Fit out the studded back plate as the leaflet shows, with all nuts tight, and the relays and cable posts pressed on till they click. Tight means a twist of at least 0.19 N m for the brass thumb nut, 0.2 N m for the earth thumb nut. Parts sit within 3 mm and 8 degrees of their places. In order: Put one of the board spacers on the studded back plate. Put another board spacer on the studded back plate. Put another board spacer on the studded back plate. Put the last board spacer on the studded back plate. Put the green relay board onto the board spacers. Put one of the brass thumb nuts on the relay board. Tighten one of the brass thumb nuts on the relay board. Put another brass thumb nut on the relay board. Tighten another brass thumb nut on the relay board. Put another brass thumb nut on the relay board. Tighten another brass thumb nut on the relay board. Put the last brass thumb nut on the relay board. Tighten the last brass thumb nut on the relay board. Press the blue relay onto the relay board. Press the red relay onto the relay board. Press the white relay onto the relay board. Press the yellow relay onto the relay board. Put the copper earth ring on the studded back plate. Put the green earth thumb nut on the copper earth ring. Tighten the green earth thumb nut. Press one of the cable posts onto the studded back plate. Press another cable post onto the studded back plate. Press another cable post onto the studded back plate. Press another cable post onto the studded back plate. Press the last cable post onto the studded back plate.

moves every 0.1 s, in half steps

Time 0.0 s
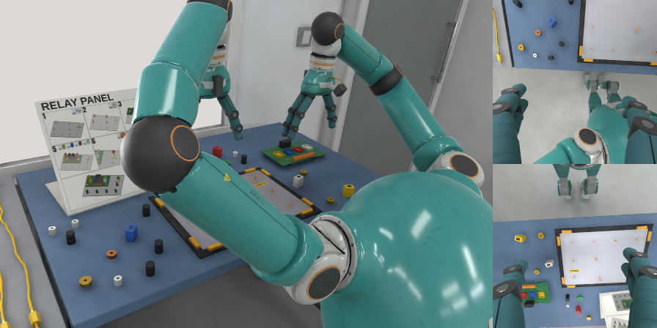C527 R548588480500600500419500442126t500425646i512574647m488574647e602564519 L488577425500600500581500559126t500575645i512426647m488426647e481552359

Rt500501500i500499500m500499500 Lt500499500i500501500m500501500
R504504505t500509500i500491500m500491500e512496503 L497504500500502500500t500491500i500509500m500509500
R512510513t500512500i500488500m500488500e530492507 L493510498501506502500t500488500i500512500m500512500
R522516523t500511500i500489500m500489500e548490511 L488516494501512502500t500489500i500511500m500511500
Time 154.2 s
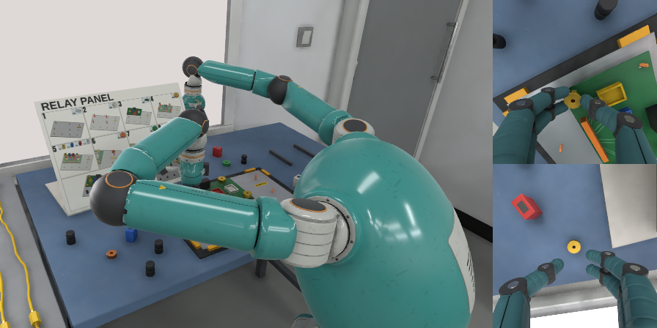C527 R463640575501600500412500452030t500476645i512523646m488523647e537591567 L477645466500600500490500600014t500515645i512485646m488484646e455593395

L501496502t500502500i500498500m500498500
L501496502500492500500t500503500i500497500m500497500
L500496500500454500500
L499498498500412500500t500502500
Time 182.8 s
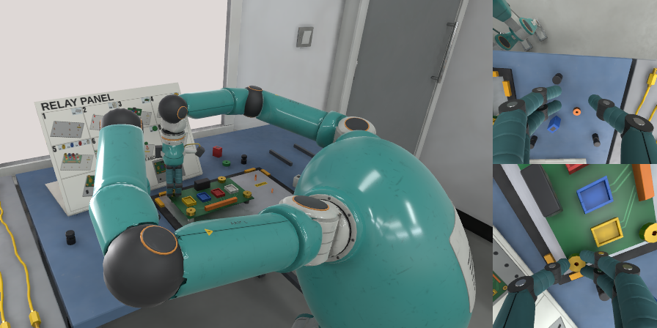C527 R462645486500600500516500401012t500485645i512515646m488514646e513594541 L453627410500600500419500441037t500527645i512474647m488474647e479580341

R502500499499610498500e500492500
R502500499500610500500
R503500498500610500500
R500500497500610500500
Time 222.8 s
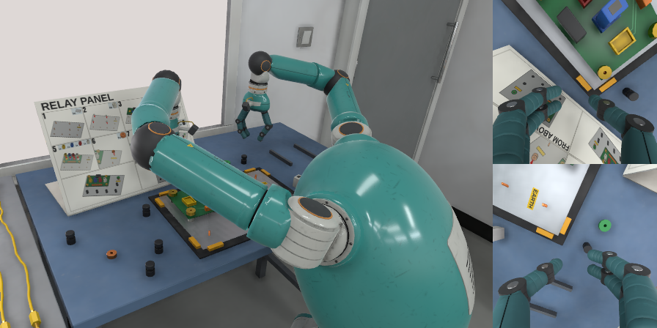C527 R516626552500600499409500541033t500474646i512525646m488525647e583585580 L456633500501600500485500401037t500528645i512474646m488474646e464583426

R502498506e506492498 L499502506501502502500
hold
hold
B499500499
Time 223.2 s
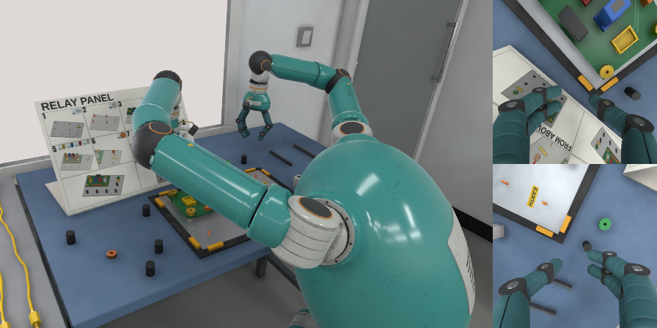C527 R516626552500600499409500541033t500474646i512525646m488525647e584584580 L456633501500600500485500401037t500528645i512474646m488474646e464583427

B494499492
B485498480
B473497465
R506498498 B463497452
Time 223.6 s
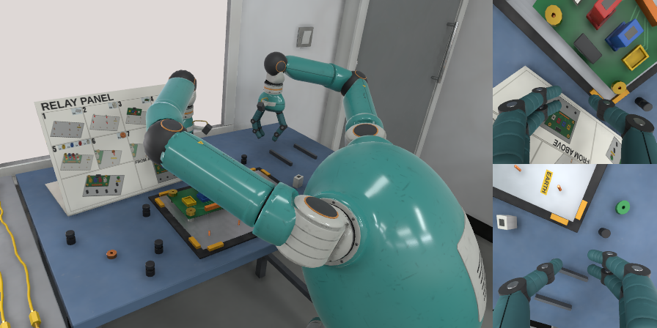C527 R533626554500600499412501548033t500474646i512525646m488525647e598585577 L469634508500600500477500403037t500528645i512474646m488474646e470583432

B455497442
B449496434
L500498497500500500500 B446496429
B445497428
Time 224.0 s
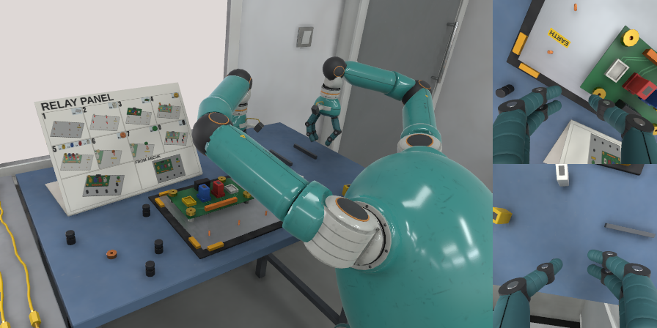C527 R573626553500600499422500563033t500474646i512525646m488525647e646584563 L502633519500600500460500408037t500528645i512474646m488474646e491583446

B447497431
B451497435
B457497443
B465497454
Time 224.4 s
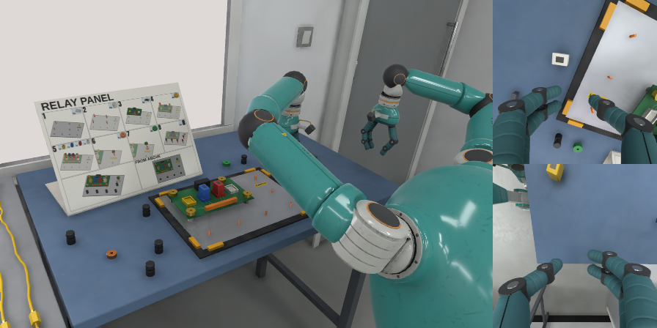C527 R620626542499600500438500578033t500474646i512525646m488525647e690584539 L543633525500600500441500419037t500528645i512474646m488474646e514583455

B475497467
B486498481
L495504504
hold
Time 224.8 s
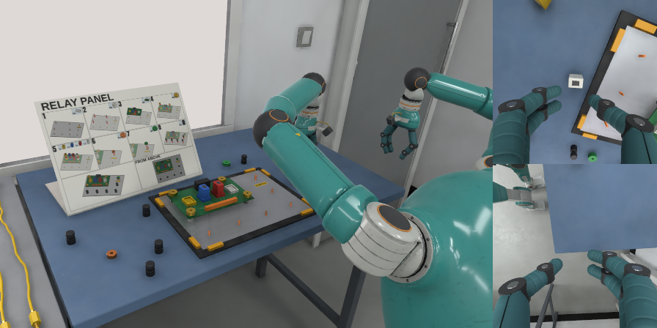C527 R630626539499600500442500581033t500474646i512525646m488525647e703584529 L553633525500600500437500422037t500528645i512474646m488474646e523583457

hold
hold
hold
hold
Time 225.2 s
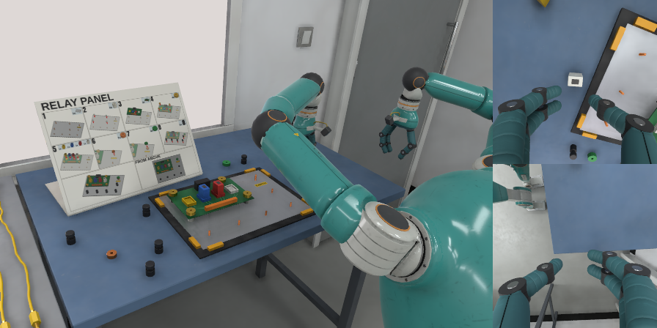C527 R630626539500600500442500581033t500474646i512525646m488525647e703584530 L552633525500600500437500422037t500528645i512474646m488474646e522583457

hold
L503518498500504500500
L507538492500506500500
L508550491
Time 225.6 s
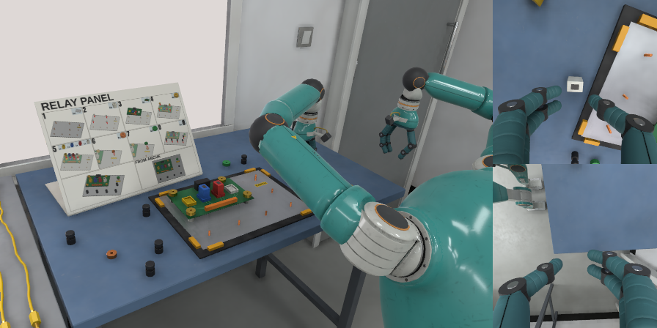C527 R630626539500600500442500581033t500474646i512525646m488525647e703584529 L553639524500600500435500424037t500528645i512474646m488474646e521585457

L507554492
L503548498
L502536499
L500520500
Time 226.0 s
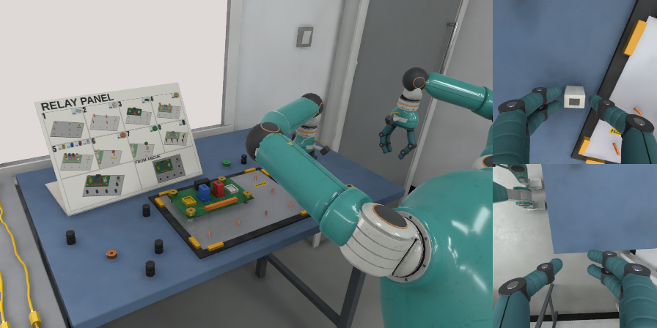C527 R630626539500600500442500581033t500474646i512525646m488525647e703585529 L554648523500600500435500424037t500528645i512474646m488474646e520590457

hold
L500500500
hold
Lt500497500i500503500m500504500
Lt500489500i500510500m500510500
Lt500495499i500504499m500504499
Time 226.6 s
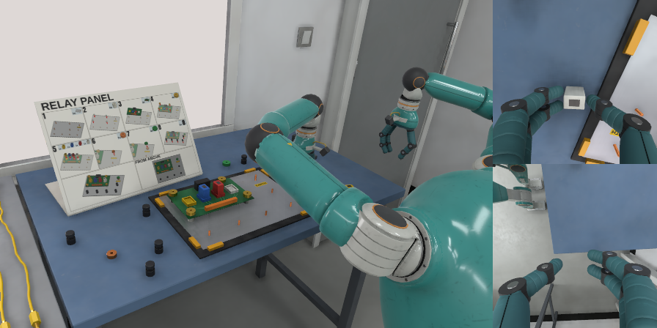C527 R630626539500600500442500581033t500474646i512525646m488525647e703584529 L554648523500600500435500424031t500525645i512476646m488477647e520591457

Lt500499500i500502500m500502500
Lt500496499i500503499m500504499
Lt500486495i500510497m500511497
Lt500477491i500517494m500517494
Lt500477490i500518494m500518493
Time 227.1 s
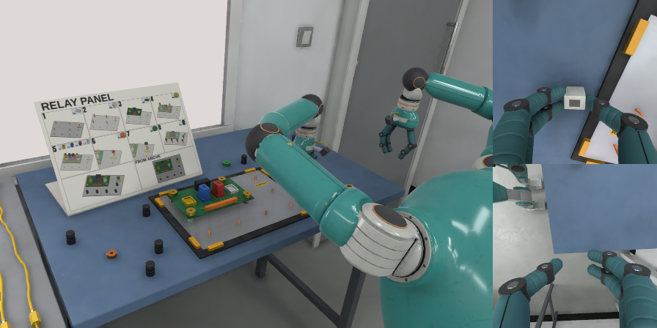C527 R630626539500600500442500581033t500474646i512525646m488525647e703584529 L554648523500600500435500424023t500520644i512480646m488480646e520591457

Lm500519493
Li500518494
hold
hold
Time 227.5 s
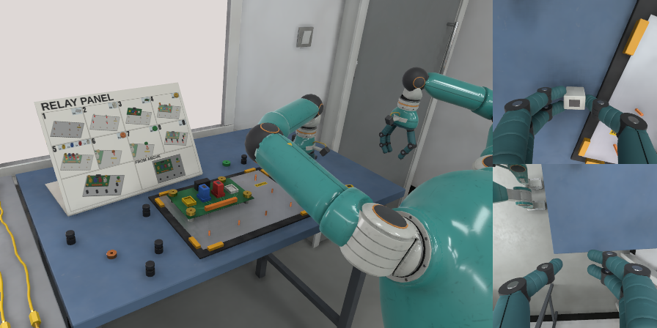C527 R630626539500600500442500581033t500474646i512525646m488525647e703584529 L554648523500600500435500424022t500519644i512480646m488481646e520591457

L500482500
L495460496500498500500
L472444486500486500500e487464480
L446442475500470500500
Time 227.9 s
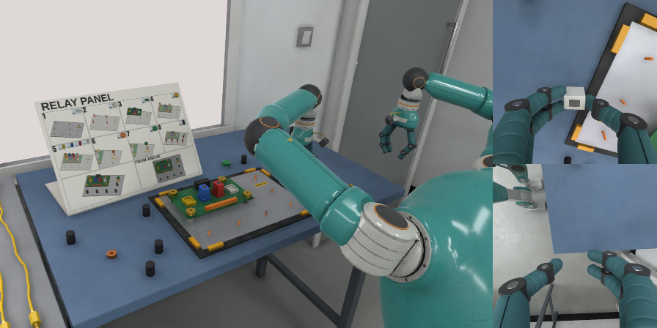C527 R630626539500600499442500581033t500474646i512525646m488525647e703585529 L550639521500600500441500419022t500519644i512480646m488481646e518586455

L422456463500452500500
L409474456500438500500
L401486452500432500500
L399490453499430498500e453490438
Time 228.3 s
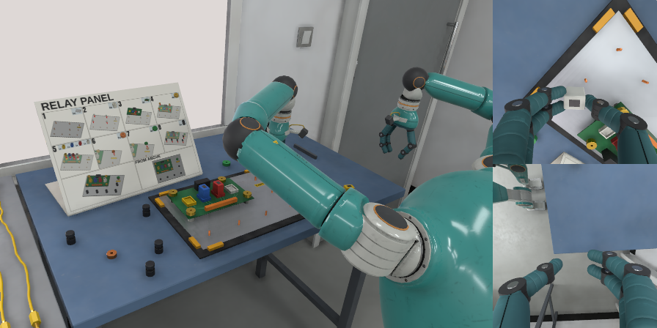C527 R630626539500600500442500581033t500474646i512525646m488525647e703585529 L529634512500600500485500401022t500519644i512480646m488481646e507583443

L399492453499430498500e460486437
L399494453500430500500
L405498454500432500500
L414502459500434500500
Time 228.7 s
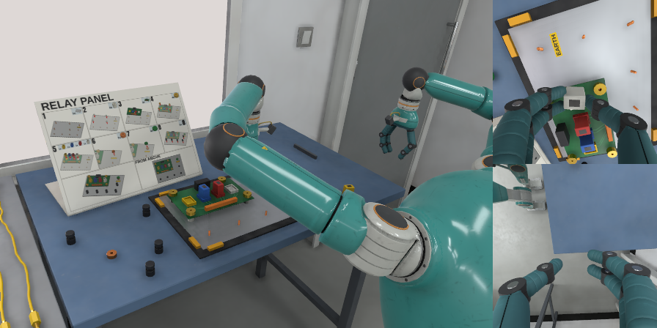C527 R630626539500600500442500581033t500474646i512525646m488525647e703585529 L508633502501600500537500407022t500519644i512480646m488481646e499581429

L440512473498446501500
L469522486498462501500
L488516494500480500500
L497506500500494500500
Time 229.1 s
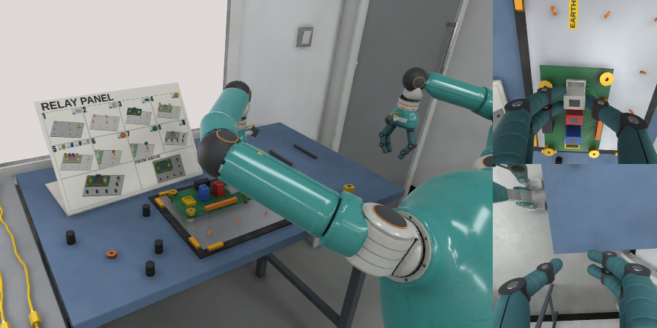C527 R630626539500600500442500581033t500474646i512525646m488525647e703585529 L501636499500600500559500419022t500519644i512480646m488481646e496583424

hold
hold
hold
L503502500500504500500
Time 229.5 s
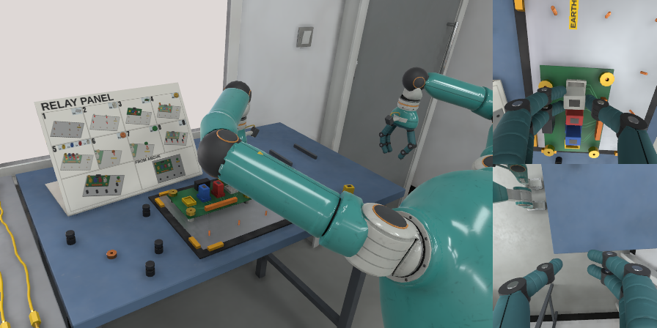C527 R630626539500600500442500581033t500474646i512525646m488525647e703585529 L501636499500600499558500419022t500519644i512480646m488481646e496583425

L506506501500506500500
L506510501
L503510500
L500510500
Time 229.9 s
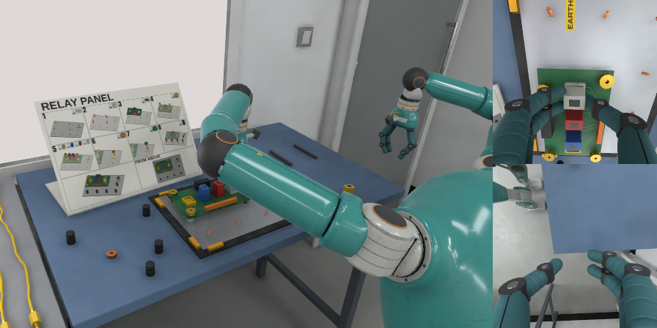C527 R630626539500600500442500581033t500474646i512525646m488525647e703585529 L502638499500600500556500417022t500519644i512480646m488481646e496584425

L500510500
L500510500
L500510500
L500510500
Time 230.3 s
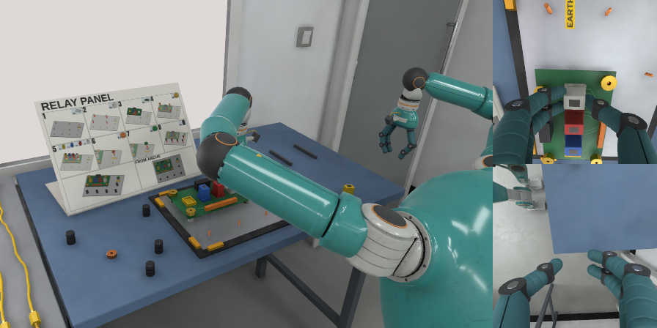C527 R630626539500600500442500581033t500474646i512525646m488525647e703585529 L502640499500600499557499418022t500519644i512480646m488481646e496585425

L500510500
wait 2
L501502502
L501500502
L501496502
L501494502
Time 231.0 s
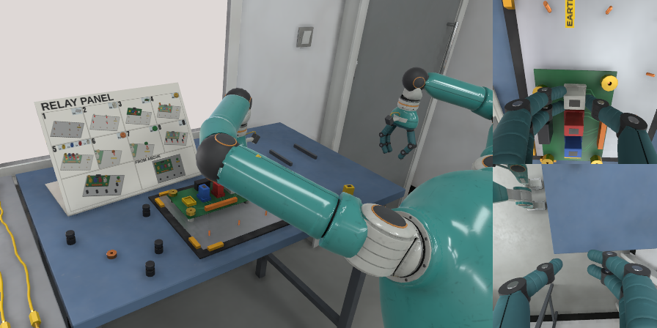C527 R630626539500600500442500581033t500474646i512525646m488525647e703585529 L502641499500600499557499418022t500520644i512481646m488481646e496585425

Le503490500
hold
hold
hold
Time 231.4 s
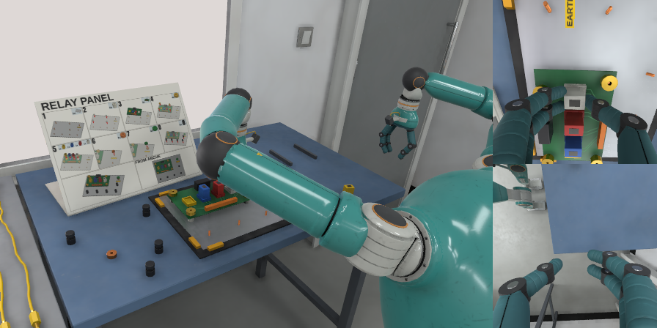C527 R630626539500600500442500581033t500474646i512525646m488525647e703584529 L502641499500600500556500417022t500520645i512481646m488481646e496584425

L500500500
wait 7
Lt500479491m500517493
R502494506 L500498500t500490496i500508497m500508497
R503488510 L501496502t500501500i500500501m500500501
R506484515 Lt500502500i500498500m500498500
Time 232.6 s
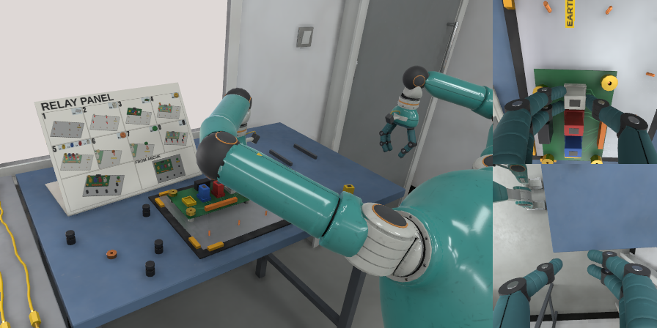C527 R630625540500600500442500581033t500474646i512525646m488525647e703584529 L502641499500600500556500417023t500520645i512480646m488481646e496584424

R509480518 L501492502t500500499i500499500m500499500
R512472523 L500480500t500500499i500498499m500499499
R513468528 L504468499503502500500t500502500i500497500m500497500
R513468528 L528468504503514500500t500504500i500496500m500496500
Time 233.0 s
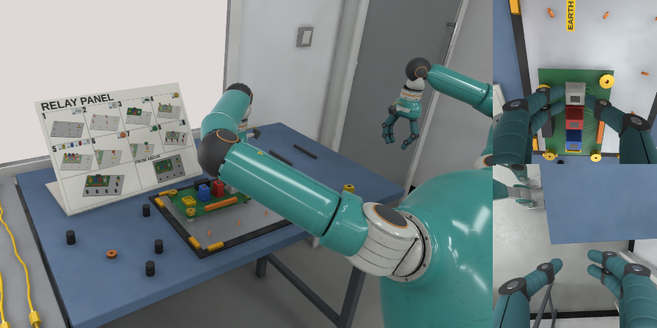C527 R632620544500600499442500581033t500474646i512525646m488525647e703583529 L502637499500600500556500417027t500522644i512479646m488479646e496583424

R512470526 L557476509500528500500i500496500m500496500
R511474524 L583486517498544501500m500497500
R508478521 L598496521498558501500t500502501i500498500m500498500e522492539
R506484515 L603502520498562501500e525494544
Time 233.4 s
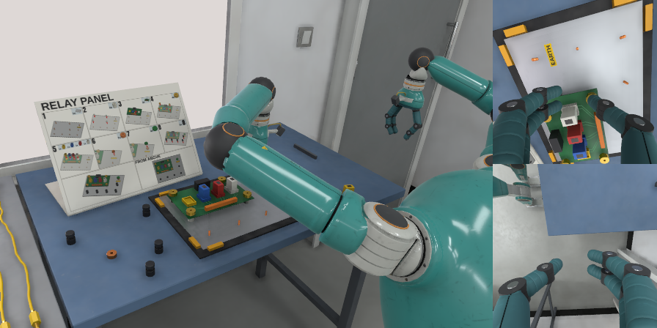C527 R635614550500600499442500581033t500474646i512525646m488525647e702583530 L516633502500600501533501406035t500526645i512475646m488475646e500581430

R504488509 L604502519500562500500e527498545
R502494506 L606502520500564500500e532498549
L603502520500564500500
L604504519500562500500
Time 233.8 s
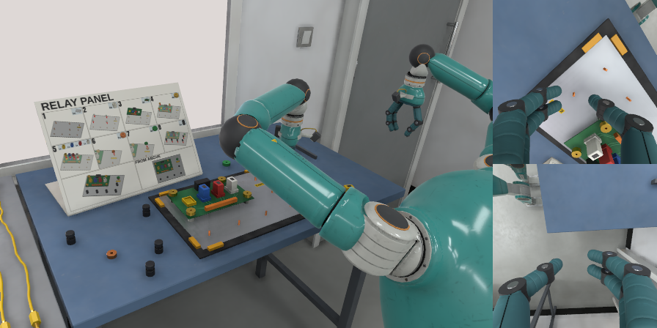C527 R636611552500600499442500581033t500474646i512525646m488525647e701583530 L539633506499600500485500401036t500527645i512474646m488474646e507580441

L604502522500562500500
L604502522500562500500
L603502520500562500500e557496552
L604504519500562500500
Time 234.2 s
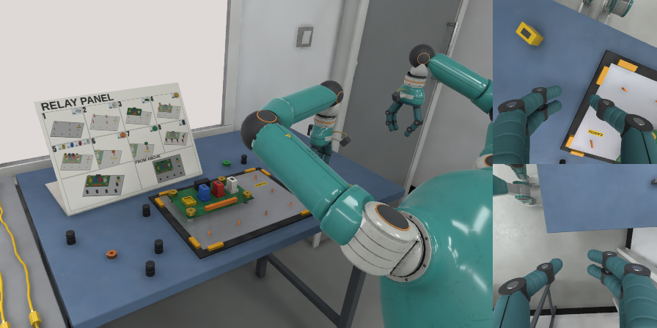C527 R636611552500600500442500581033t500474646i512525646m488525647e701583530 L565634511500600500436500423036t500527645i512474646m488474646e518581453

L603504520500562500500
L597506519500562500500
L588510517500560500500
L561518511500550500500
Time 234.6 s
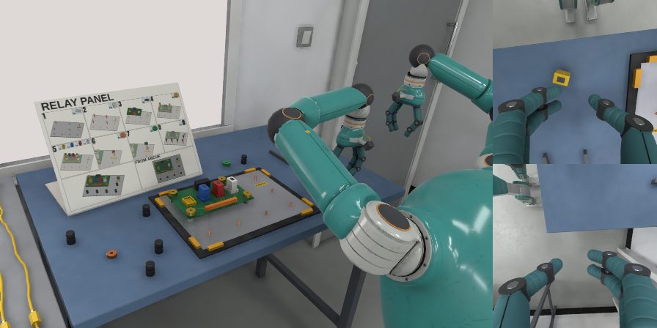C527 R636612552500600499442500581033t500474646i512525646m488525647e701583530 L585635514500600500410500456036t500527645i512474646m488474646e533583464

L533524508500536500500
L512516503502518499500
L503506500502506499500
hold
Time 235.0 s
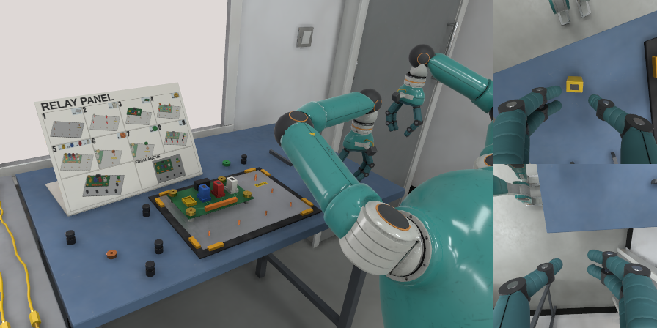C527 R635612552500600499442500581033t500474646i512525646m488525647e701583530 L592638516500600501403500477036t500527645i512474646m488474646e536585466

hold
L499510496500498500500e496500498
L501522492497496500500e497504500
L501530492
